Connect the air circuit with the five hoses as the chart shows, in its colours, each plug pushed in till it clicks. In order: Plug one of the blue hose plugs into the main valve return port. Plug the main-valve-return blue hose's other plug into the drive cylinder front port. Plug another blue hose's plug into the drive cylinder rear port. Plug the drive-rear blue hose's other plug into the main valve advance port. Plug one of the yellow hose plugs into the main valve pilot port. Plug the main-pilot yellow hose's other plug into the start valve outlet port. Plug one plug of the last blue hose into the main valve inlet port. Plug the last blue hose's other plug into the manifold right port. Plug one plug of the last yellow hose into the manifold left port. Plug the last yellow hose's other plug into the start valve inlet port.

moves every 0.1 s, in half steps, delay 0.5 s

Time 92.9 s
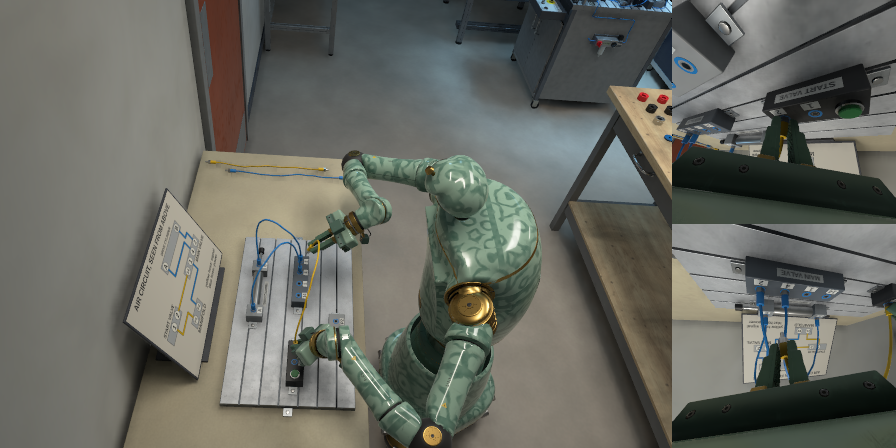C548 R500790488419552473539514409011e533780572 L494812422453580538436499423011e567771347

hold
hold
hold
L502494500
hold
hold
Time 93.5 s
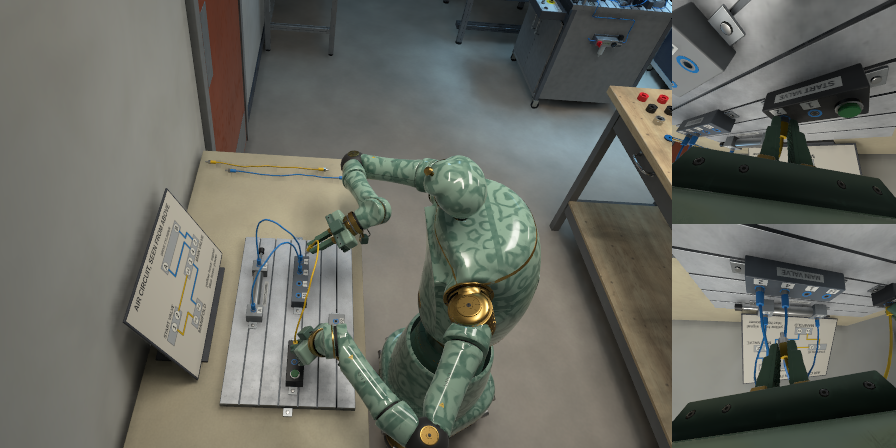C548 R500790488419552473539515409011e533780572 L494812422456581537435500424011e566771348

hold
hold
L502496500500500500517
hold
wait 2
R500500500 L502498500
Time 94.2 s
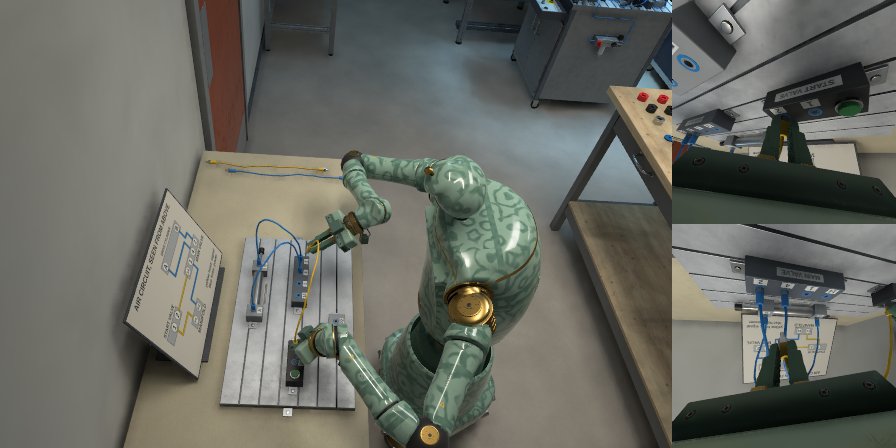C548 R500790488419552473539514409011e533780572 L494812422455581537435499424011e566771348

R502502492498506498500 L510478492
R504504482498512498500e482496462 L520454484498502500500
R504506468500518498500 L530438474484514504500
R504506460498522498500 L536432468466526506500
R501504450498526492500 L532440468450538507500
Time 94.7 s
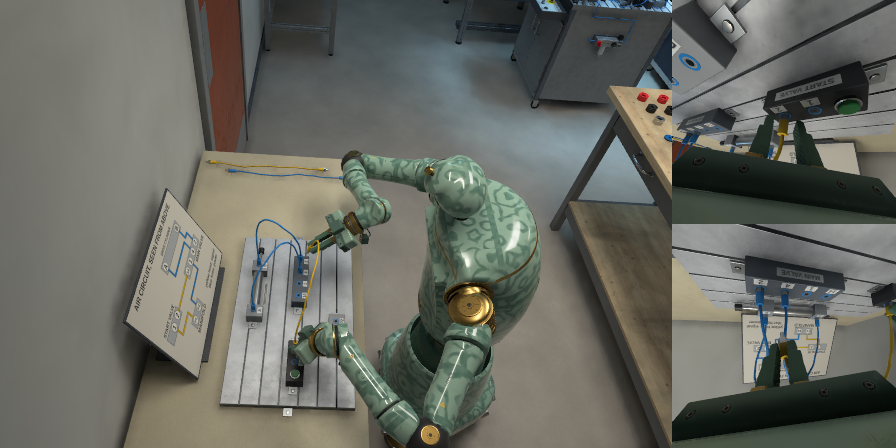C548 R500790488419552473539514409011e533780572 L494811422455581537435499424028e566771347

R497502442496528484500e473466402 L526454472442548505500
R489496442496522474500e477442422 L524462474438552503500
R485490448494514464500e485450444 L524462474438554499500
R483492454491508458500e493476456 L524460474438556495500
R482500462492504462500 L524460474440556491500
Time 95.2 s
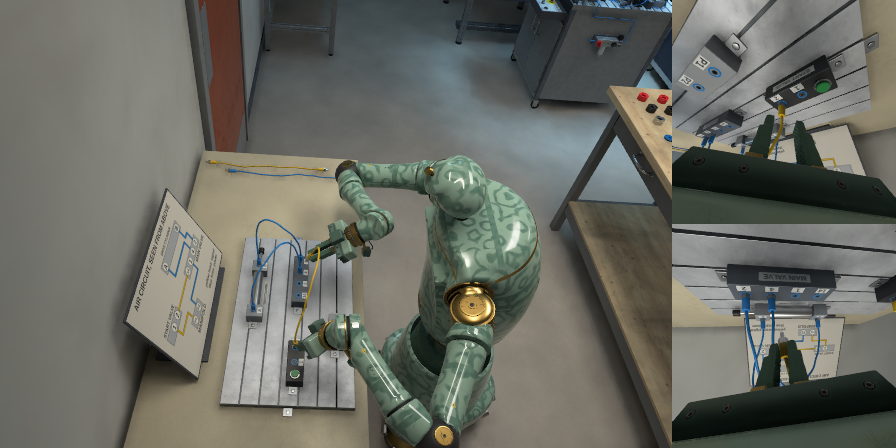C548 R500792479417555487523511403011e527780554 L501796415457586526424481438028e569764346

R484520474494502474500 L524460474440554487500
R488538486496500486500 L524460474442554483500
R490542494498500496500 L522460476446550481500e482438520
R494538498 L518464480452544481500e490428518
R498528500 L514472484466532484500e498442518
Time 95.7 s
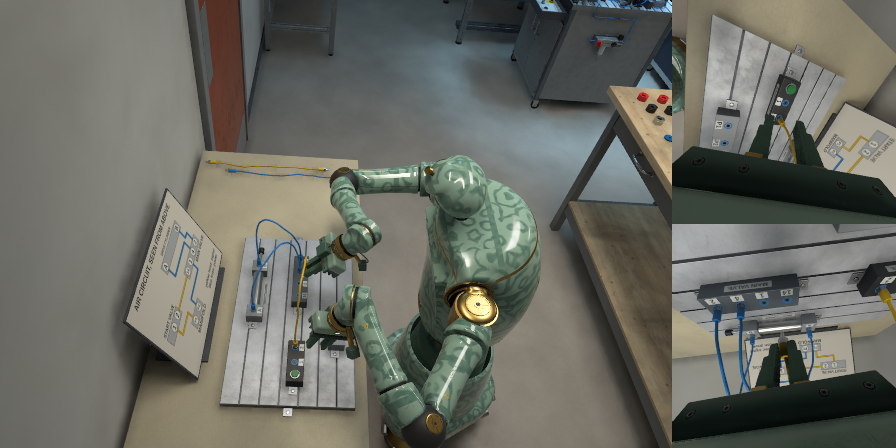C548 R496791465437578494511502401011e524770537 L507786408464593495407464499028e560756350

R498518502 L510484490480518488500e502462510
R498510500500500502500 L506492494490508494500e502478506
hold
hold
hold
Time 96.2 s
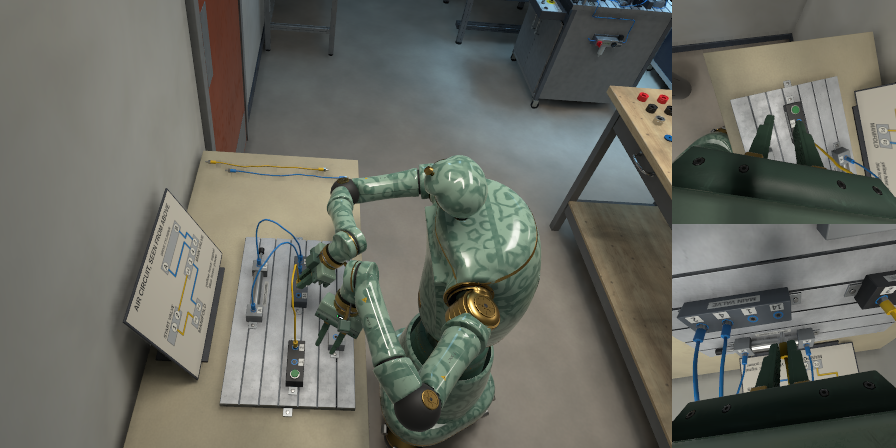C548 R494801463442581493511500401011e525779536 L513777402470590468414489549028e557741355

hold
R504512502498500498500
R508524504
R506526504498502500500
R504524500
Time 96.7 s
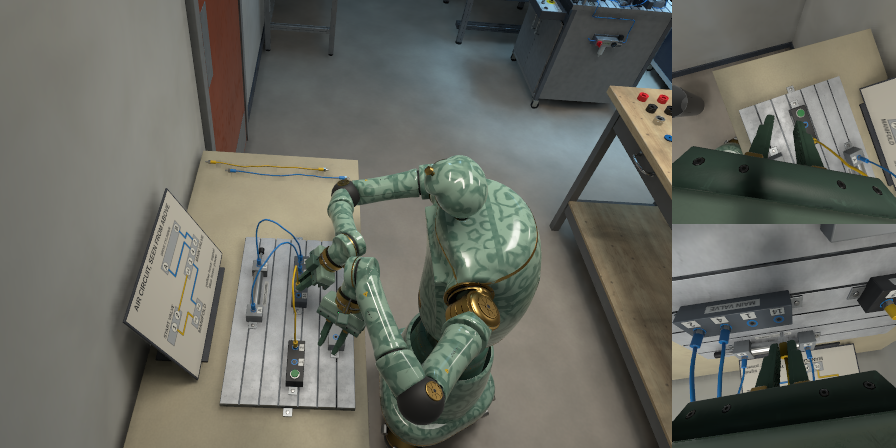C548 R493802463441581493511500401011e526780536 L513776401471589465415493552028e557739355

R502520500
R502516500
hold
R502508500
hold
